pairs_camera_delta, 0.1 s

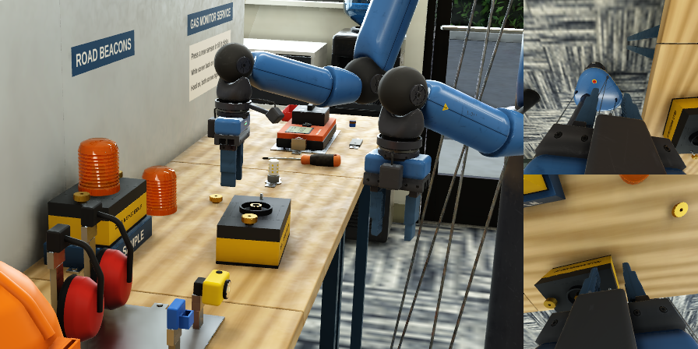R -59 4 1703, -3 96 26, 20 -25 95, 43. L 210 87 1392, -2 96 27, -91 -13 39, 43. Base. Camera 1426, 3 -96 -27

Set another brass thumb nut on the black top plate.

R: position x=-10 y=-8 z=+45 rotation rx=+1.1 ry=-22.2 rz=-6.0 grip=+3 | L: position x=+0 y=+0 z=+0 | base forward=+0 left=+0 turn_left=+0.0
